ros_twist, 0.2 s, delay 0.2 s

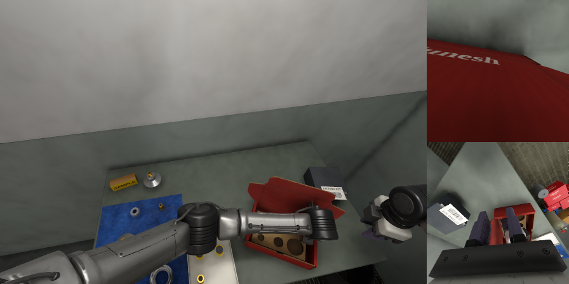R 634 -189 184, 0 0 -100, -96 -30 0, 30. L 585 -53 49, 25 8 -96, 30 -95 0, 19. Base. Camera 222 47 767, 52 40 -76, 61 -79 0

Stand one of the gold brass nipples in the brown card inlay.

right_twist: {linear: {x: 0.000, y: 0.000, z: 0.000}, angular: {x: 0.00, y: 0.00, z: 0.00}}
right_gripper: {position: 0.030}
left_twist: {linear: {x: 0.003, y: -0.002, z: -0.001}, angular: {x: 0.00, y: 0.00, z: 0.00}}
left_gripper: {position: 0.034}
cmd_vel: {linear: {x: 0.000, y: 0.000}, angular: {z: 0.00}}
